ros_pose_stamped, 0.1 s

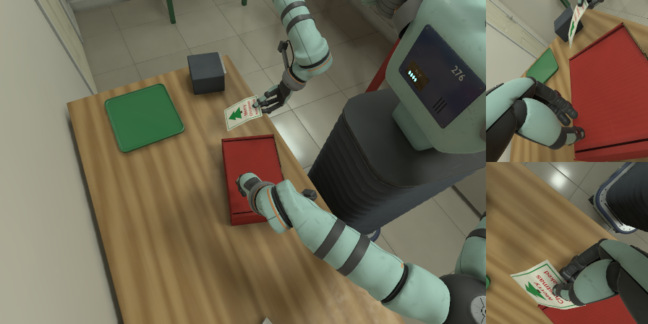R 418 -170 145, 91 -1 -40, -40 1 -91, 0, tips 13 34 104, 18 43 105, 3 43 105. L 513 82 137, 0 0 -100, -30 95 0, 12, tips 13 -27 105, 18 -52 105, 3 -52 105. Base. Camera 628 311 759, -17 -45 -87, -96 28 5
right_pose: {position: {x: 0.4177, y: -0.1701, z: 0.1449}, orientation: {x: -0.587, y: 0.597, z: -0.387, w: 0.386}}
right_gripper: {position: 0.0000}
right_thumb: {thumb_x: 0.0127, thumb_y: 0.0342, thumb_z: 0.1042}
right_index: {index_x: 0.0182, index_y: 0.0427, index_z: 0.1047}
right_middle: {middle_x: 0.0030, middle_y: 0.0433, middle_z: 0.1050}
left_pose: {position: {x: 0.5131, y: 0.0824, z: 0.1366}, orientation: {x: 0.151, y: -0.989, z: 0.002, w: 0.000}}
left_gripper: {position: 0.0122}
left_thumb: {thumb_x: 0.0129, thumb_y: -0.0269, thumb_z: 0.1047}
left_index: {index_x: 0.0177, index_y: -0.0516, index_z: 0.1055}
left_middle: {middle_x: 0.0033, middle_y: -0.0519, middle_z: 0.1051}
base: {forward: 0.0000, left: 0.0000, turn_left: 0.000}

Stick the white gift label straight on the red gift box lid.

right_pose: {position: {x: 0.4181, y: -0.1143, z: 0.1457}, orientation: {x: -0.587, y: 0.603, z: -0.382, w: 0.382}}
right_thumb: {thumb_x: 0.0136, thumb_y: 0.0445, thumb_z: 0.1005}
right_index: {index_x: 0.0171, index_y: 0.0370, index_z: 0.1024}
right_middle: {middle_x: 0.0033, middle_y: 0.0412, middle_z: 0.1037}
left_pose: {position: {x: 0.5129, y: 0.0825, z: 0.1368}, orientation: {x: 0.151, y: -0.989, z: 0.002, w: 0.000}}
left_gripper: {position: 0.0124}
left_thumb: {thumb_x: 0.0128, thumb_y: -0.0262, thumb_z: 0.1046}
left_index: {index_x: 0.0177, index_y: -0.0521, index_z: 0.1058}
left_middle: {middle_x: 0.0033, middle_y: -0.0521, middle_z: 0.1052}
base: {forward: 0.0000, left: -0.0001, turn_left: 0.000}
